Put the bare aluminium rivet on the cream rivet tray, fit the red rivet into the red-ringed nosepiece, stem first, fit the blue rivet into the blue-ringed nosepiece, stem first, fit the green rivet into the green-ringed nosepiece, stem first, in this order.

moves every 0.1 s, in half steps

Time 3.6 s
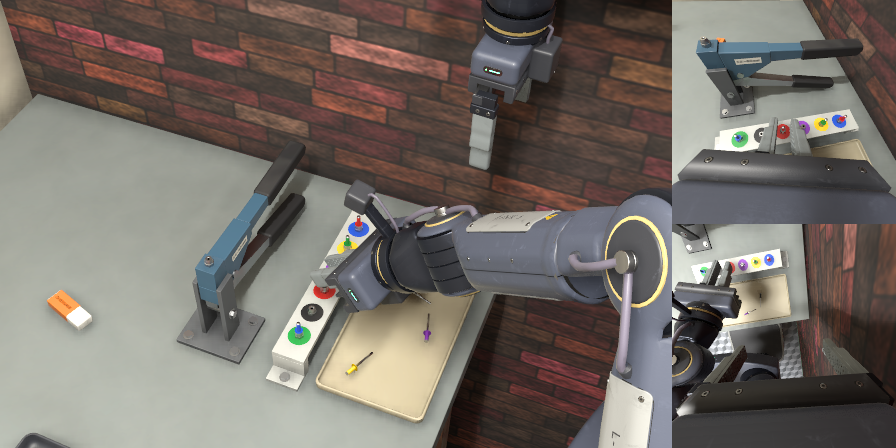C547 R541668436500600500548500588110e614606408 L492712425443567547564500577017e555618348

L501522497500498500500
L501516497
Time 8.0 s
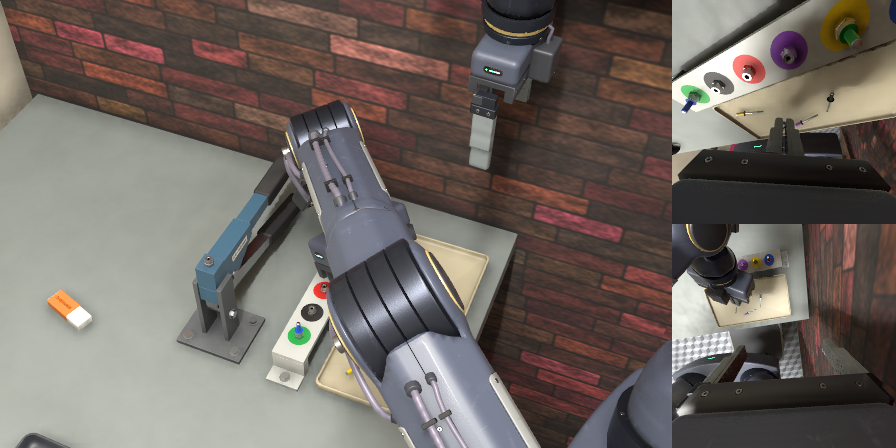C547 R541668436500600500548500588110e614606408 L512720413530586459581500559004e508649362

L499514498
L499518498
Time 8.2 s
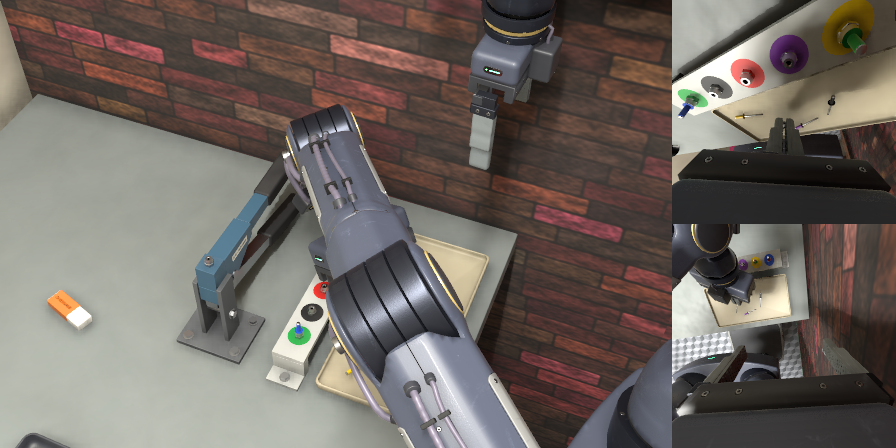C547 R541668436500600500548500588110e614606408 L512722413530586459581500559004e508650363

L499516498
L501512497500500500514
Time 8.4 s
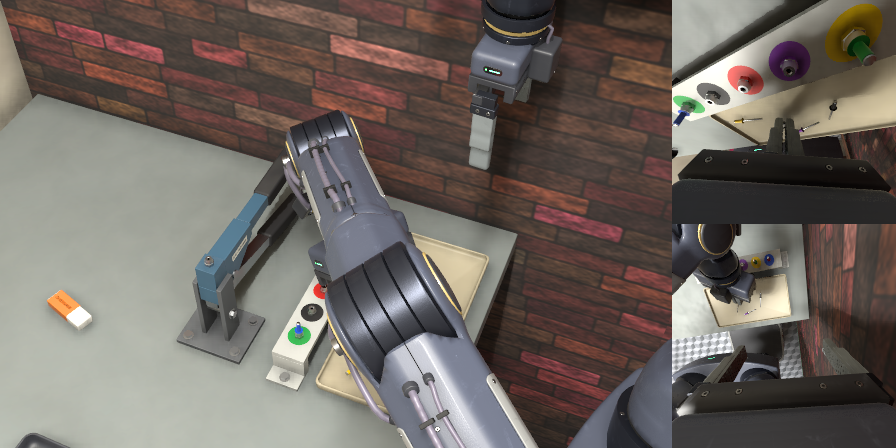C547 R541668436500600500548500588110e614606408 L511724413530586459581500559004e508651363

hold
hold
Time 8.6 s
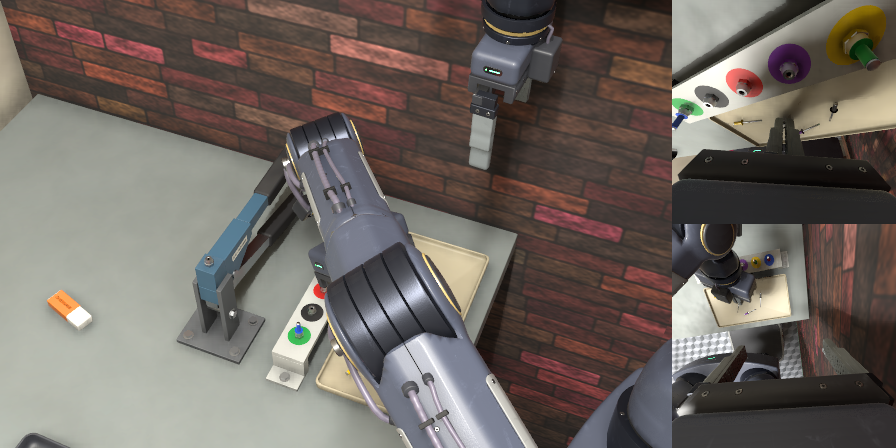C547 R541668436500600500548500588110e614606408 L512724413531586458581500559010e507651363

hold
hold
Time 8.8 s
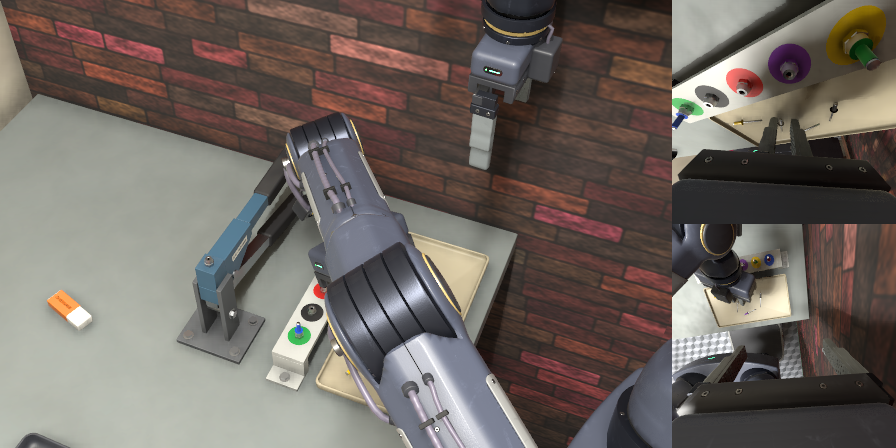C547 R541668436500600500548500588110e614606408 L512724413531586459581500559018e507651363

hold
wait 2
L499488505504502502500
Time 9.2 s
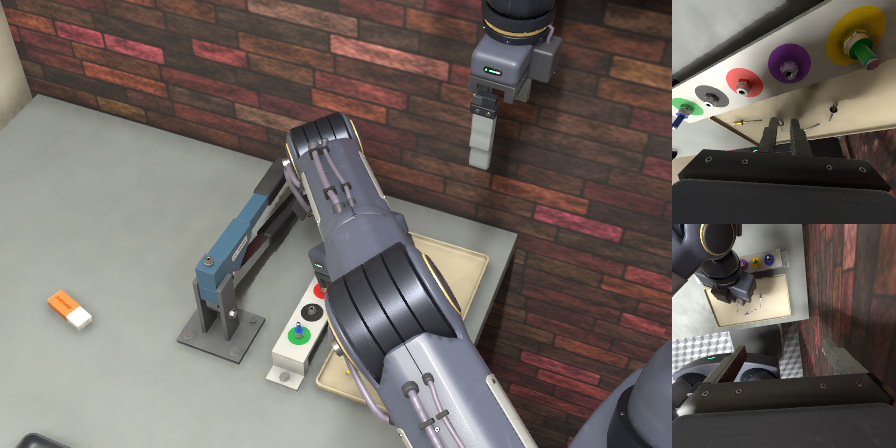C547 R541668436500600500548500588110e614606408 L512724413530586459581500559018e507651363

L496474514507504505500
L495458526515506510500
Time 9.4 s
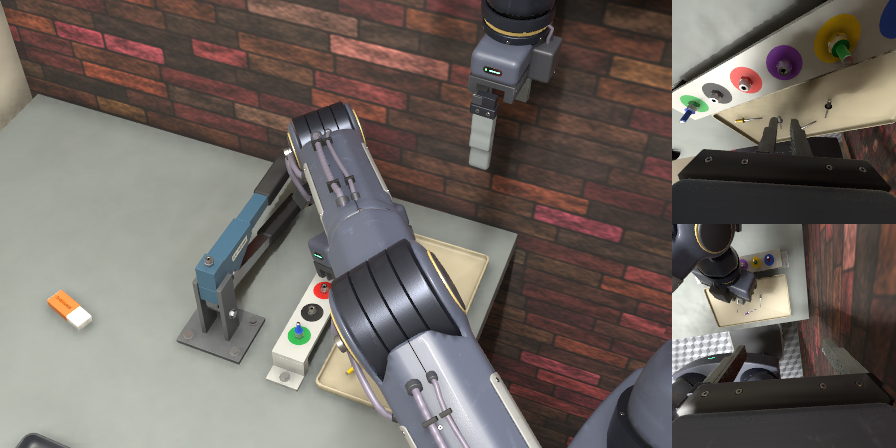C547 R541668436500600500548500588110e614606408 L511721415528588461582500557018e508650363

L493452536521508513500
L492458549530510515500
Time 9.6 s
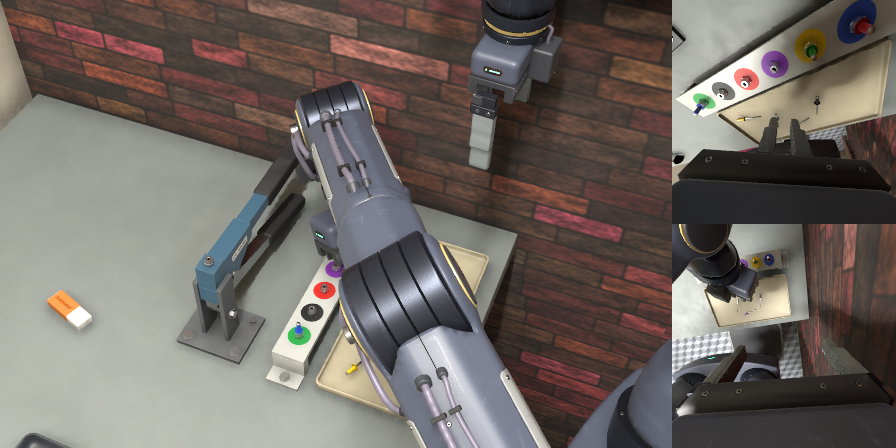C547 R541668436500600500548500588110e614606408 L510716419522592468584499555018e510647363

L489470553533510518500
L489478557534512519500
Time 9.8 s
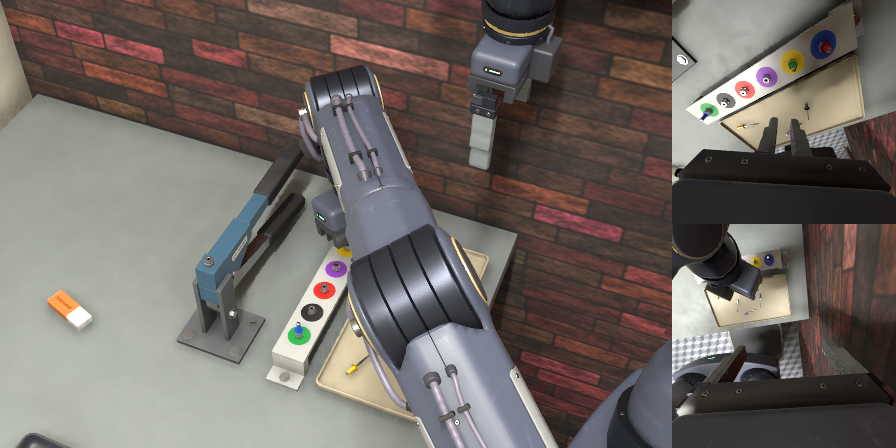C547 R541668436500600500548500588110e614606408 L509714425516596479586498551018e512644362

L489480560535512521500
L490484559536512518500
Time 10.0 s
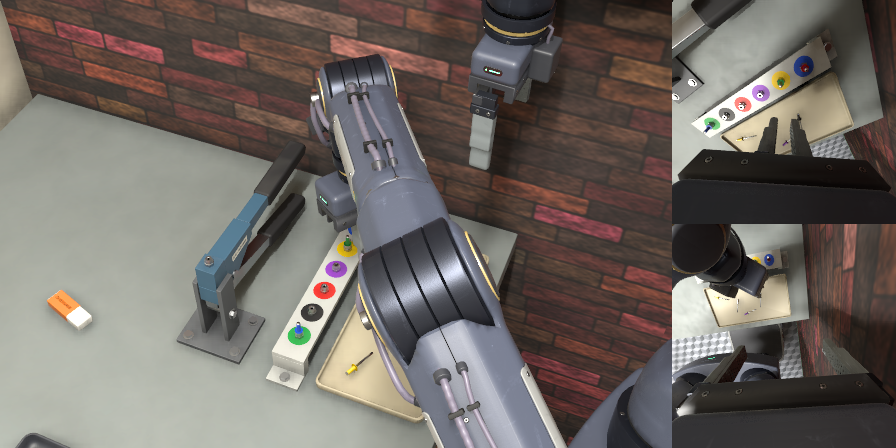C547 R541668436500600500548500588110e614606408 L508712432508599490588498547018e514642361

L489484557536512518500
L489482560537514520500
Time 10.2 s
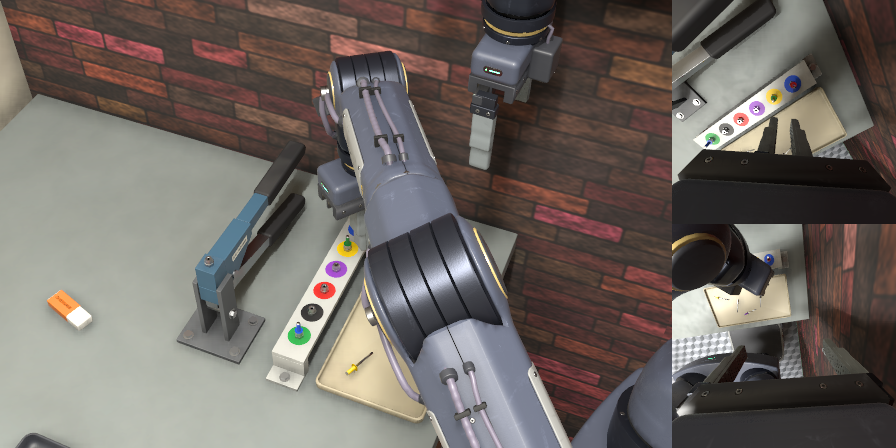C547 R541668436500600500548500588110e614606408 L507711438501600503590498543018e515639360

L490482559534512519500
L491490552531510517500
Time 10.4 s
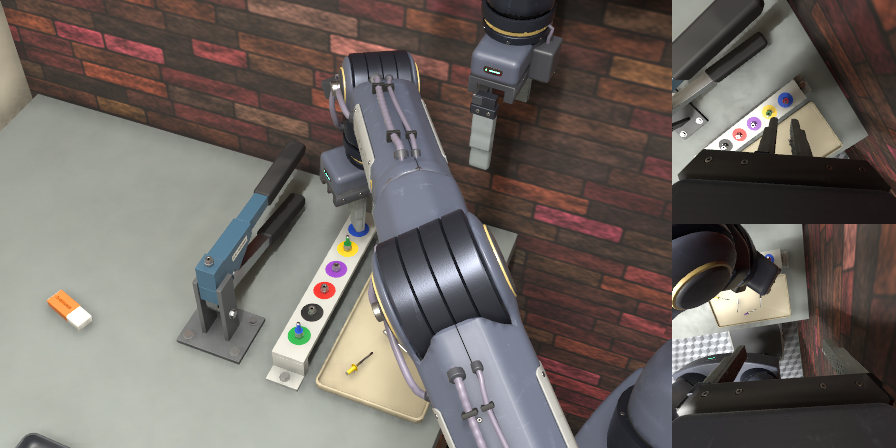C547 R541668436500600500548500588110e614606408 L506709444495599514592499539018e516637359

L490498543527508514500
L491514524517506509500
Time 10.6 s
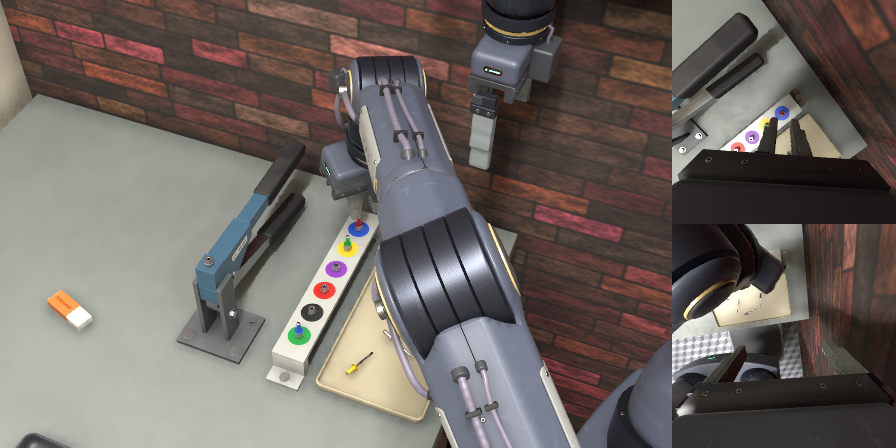C547 R541668436500600500548500588110e614606408 L505709448491597523593500536018e517636358

L491526512
L490532503
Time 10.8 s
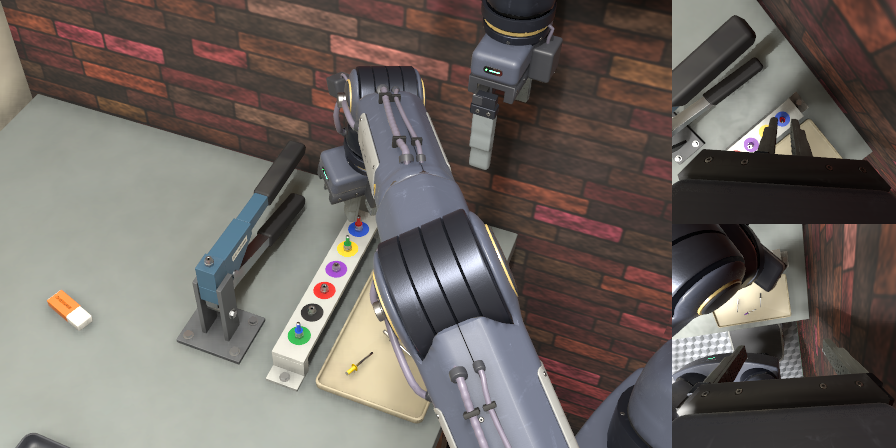C547 R541668436500600500548500588110e614606408 L504713449491597524594500535018e516637359

L494526501
L496516498
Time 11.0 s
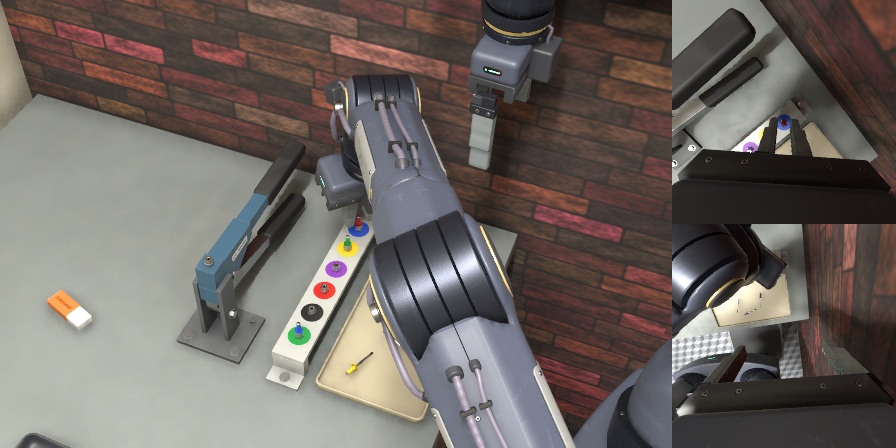C547 R541668436500600500548500588110e614606408 L503715450491597524594500535018e516638360

L501508497
L501502497
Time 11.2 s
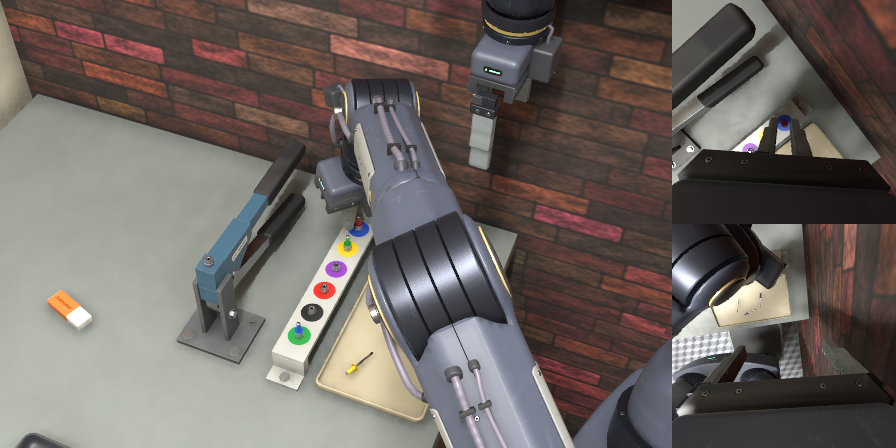C547 R541668436500600500548500588110e614606408 L503716450491597524593500536018e516639360

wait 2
L501500497500500500482
hold
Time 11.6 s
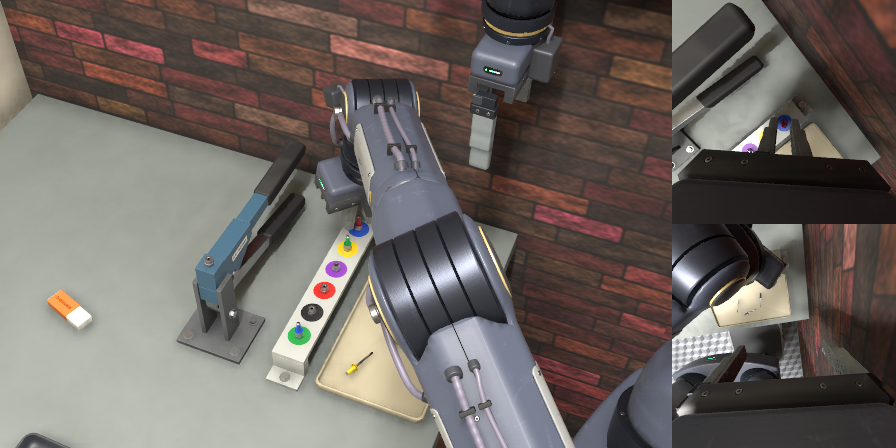C547 R541668436500600500548500588110e614606408 L503716450491597524593500536018e516639360

L501498497
hold
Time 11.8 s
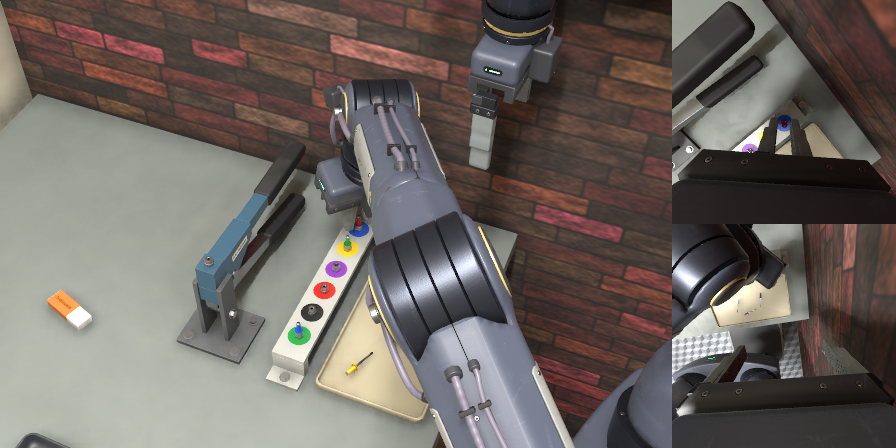C547 R541668436500600500548500588110e614606408 L503716450491597524593500536018e516639360

hold
hold
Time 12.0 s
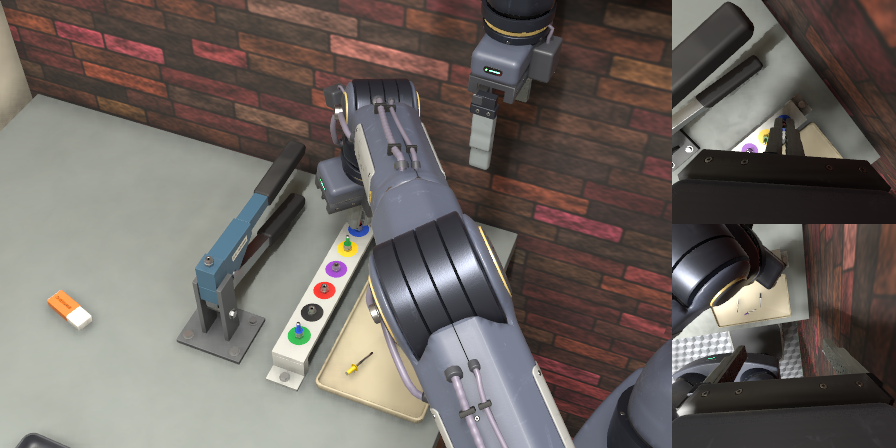C547 R541668436500600500548500588110e614606408 L503716450491597524594500535004e516639360

hold
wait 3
L501486497e494500497
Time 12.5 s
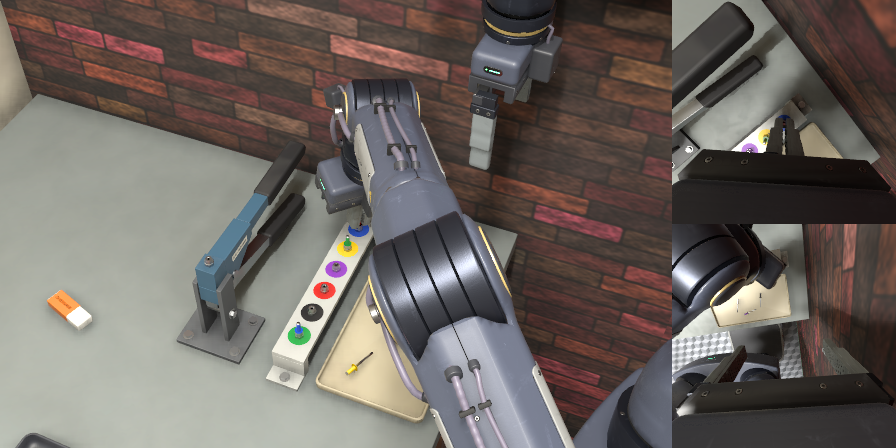C547 R541668436500600500548500588110e614606408 L503716450491597524594500535004e516639360

L501470497
L499448498
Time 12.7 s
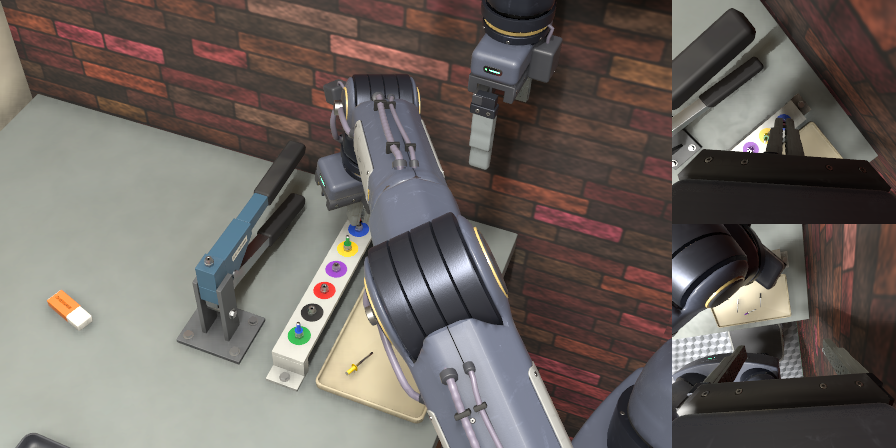C547 R541668436500600500548500588110e614606408 L503714449491597524593500536004e515638359

L499434494
L491442477
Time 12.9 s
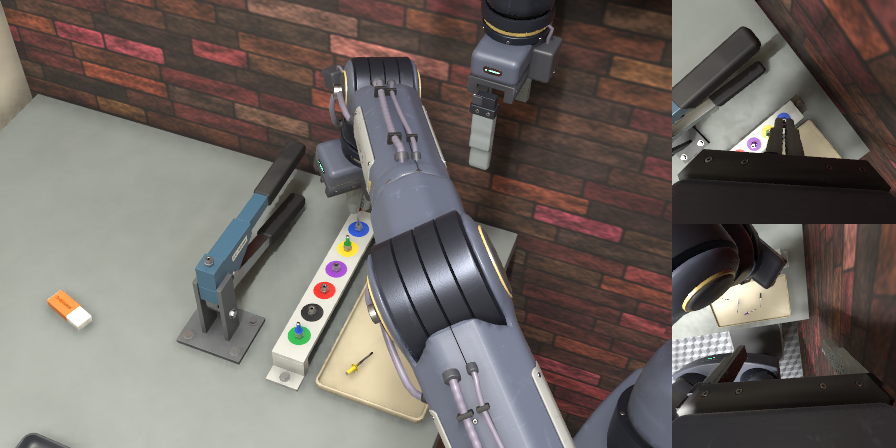C547 R541668436500600500548500588110e614606408 L503707449491597524593500536004e515637358

L484462456
L470482429
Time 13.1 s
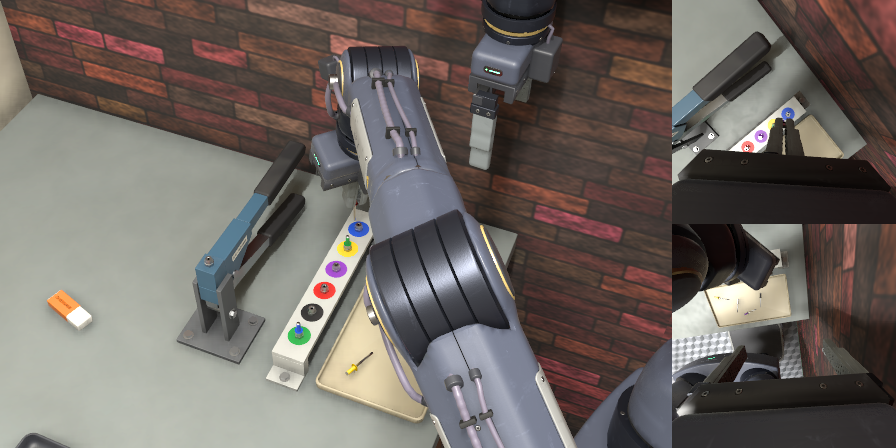C547 R541668436500600500548500588110e614606408 L501703446491597524593500536004e514633354

L464492410
L463502408
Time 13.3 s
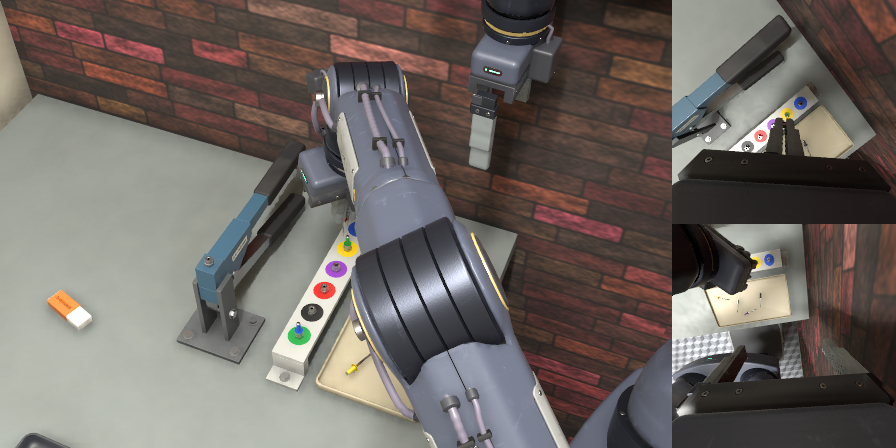C547 R541668436500600500548500588110e614606408 L497702437491597524593500535004e511627347

L469508423
L479518448
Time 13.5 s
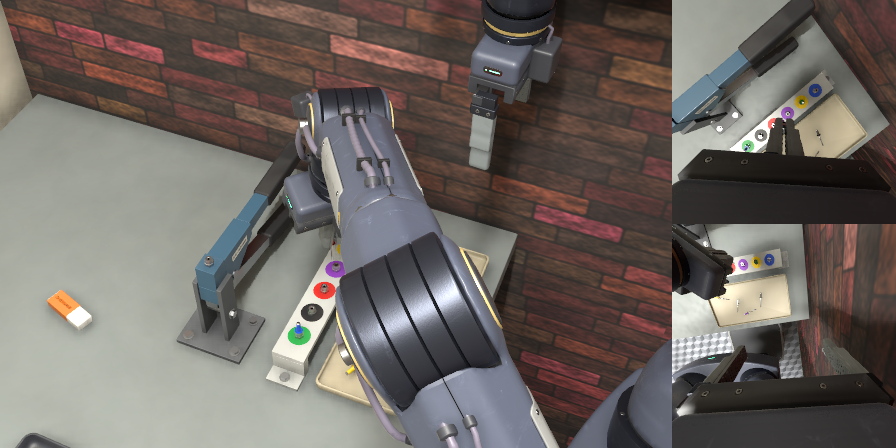C547 R541668436500600500548500588110e614606408 L494703429491597524593500536004e509623340

L487522470
L495520487
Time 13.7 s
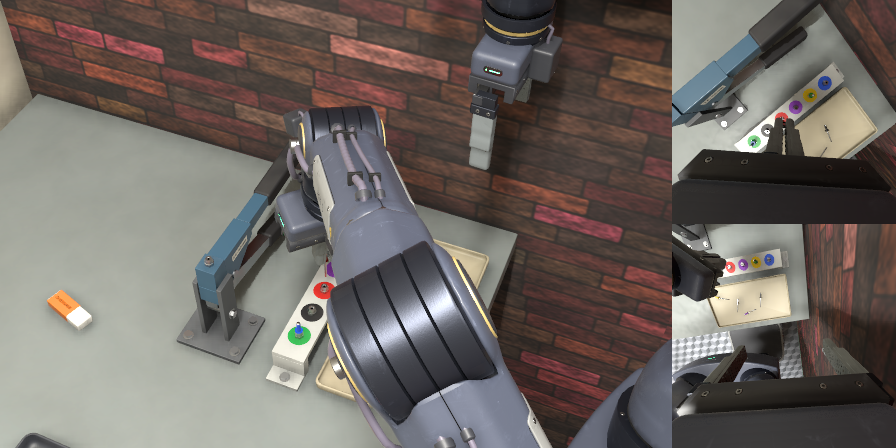C547 R541668436500600500548500588110e614606408 L492706425491597524593500536004e508623338

L499514494
hold
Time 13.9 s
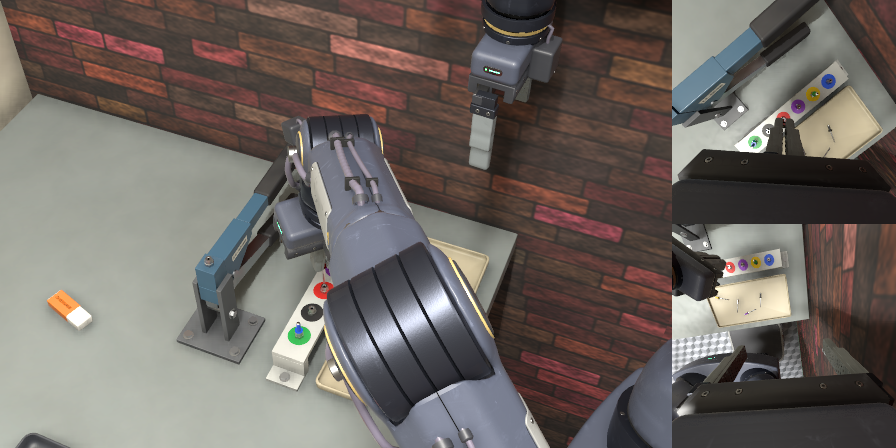C547 R541668436500600500548500588110e614606408 L492708425491597524593500535004e507623338

L501502497
hold
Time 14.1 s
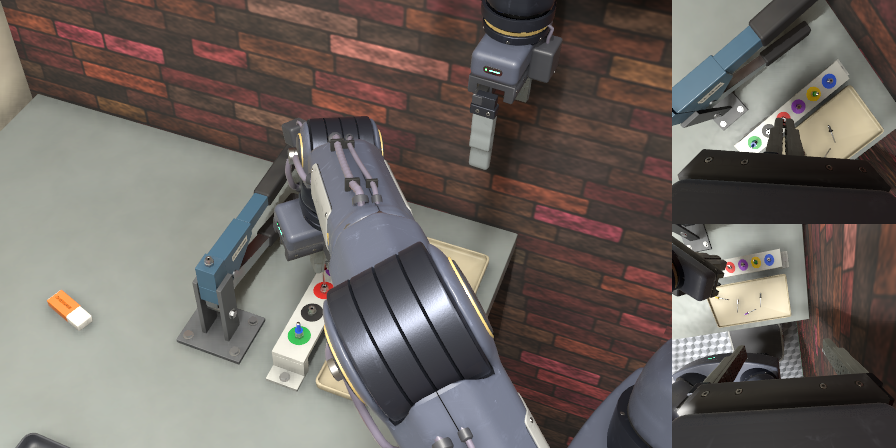C547 R541668436500600500548500588110e614606408 L492708425491597524593500536004e507623338

L501500497
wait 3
L502500499
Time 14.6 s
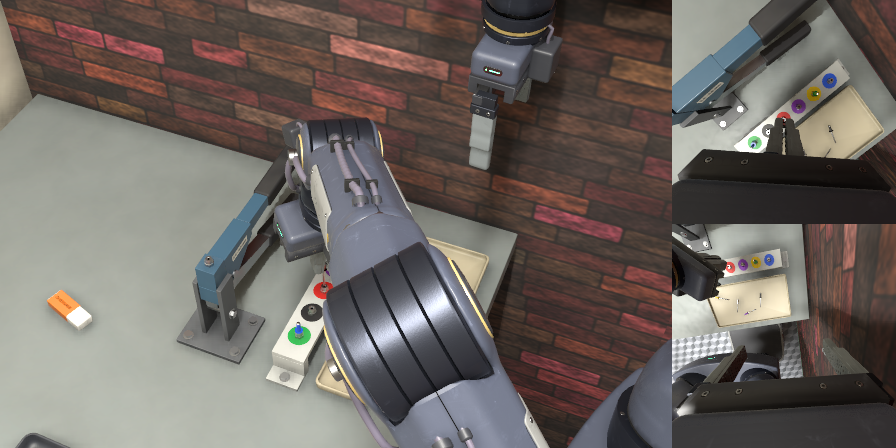C547 R541668436500600500548500588110e614606408 L492708425491597524593500536004e507623338

L502502499
L502504499
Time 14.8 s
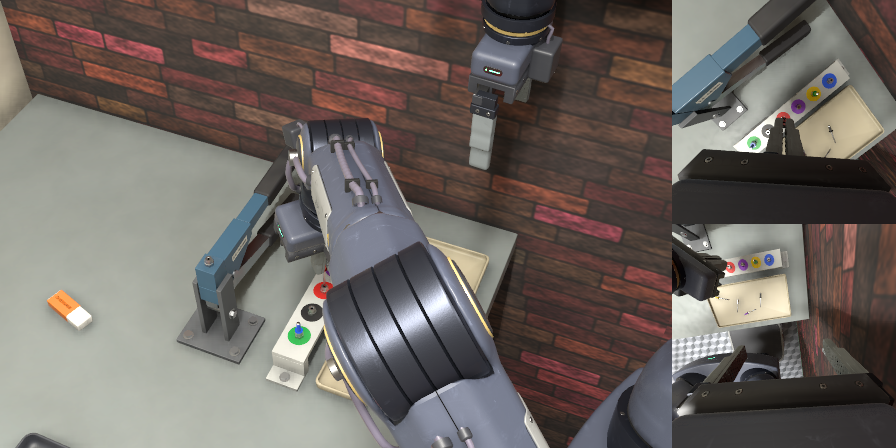C547 R541668436500600500548500588110e614606408 L492708425491597524593500536004e507623338

L501506497
hold
